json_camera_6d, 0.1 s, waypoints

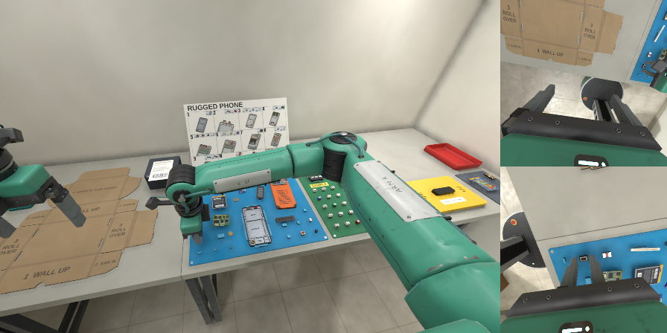R -154 203 583, -1 78 62, -20 -61 77, 23. L -389 109 371, 0 78 62, 98 -12 15, 110. Base. Camera 554, 0 -78 -62
{"right": {"position": [-0.154, 0.203, 0.583], "rotation": [-0.980, 0.119, -0.157, -0.197, -0.613, 0.765], "gripper": 0.023}, "left": {"position": [-0.389, 0.109, 0.371], "rotation": [-0.194, -0.611, 0.767, 0.981, -0.120, 0.152], "gripper": 0.110}, "base": [0.000, 0.000, 0.000]}

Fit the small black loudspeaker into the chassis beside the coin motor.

{"right": {"position": [-0.154, 0.207, 0.587], "rotation": [-0.980, 0.114, -0.161, -0.197, -0.612, 0.766], "gripper": 0.023}, "left": {"position": [-0.390, 0.109, 0.371], "rotation": [-0.194, -0.612, 0.766, 0.981, -0.120, 0.153], "gripper": 0.110}, "base": [0.001, 0.000, -0.001]}
